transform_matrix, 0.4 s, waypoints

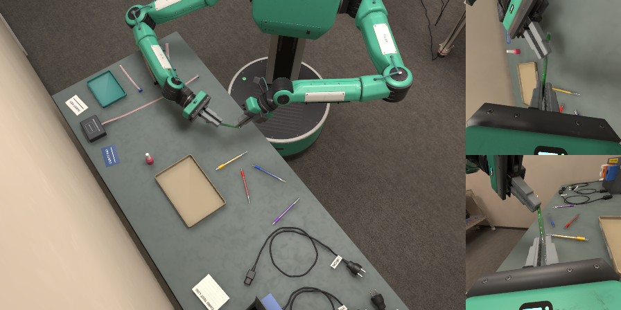R 586 -216 93, 41 88 -23, 91 -41 2, 10. L 610 -135 141, 31 -66 -69, -26 64 -73, 6. Camera 1372 -21 1472, -43 -8 -90, -17 99 0
right matrix: 0.076 0.911 0.406 0.586 0.216 -0.413 0.885 -0.216 0.974 0.021 -0.228 0.093; gripper: 0.010
left matrix: -0.914 -0.256 0.315 0.610 -0.404 0.638 -0.655 -0.135 -0.033 -0.726 -0.687 0.141; gripper: 0.006

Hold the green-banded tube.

right matrix: 0.076 0.911 0.406 0.586 0.216 -0.413 0.885 -0.215 0.974 0.021 -0.228 0.093; gripper: 0.008
left matrix: -0.914 -0.257 0.315 0.606 -0.405 0.637 -0.656 -0.143 -0.033 -0.727 -0.686 0.136; gripper: 0.000
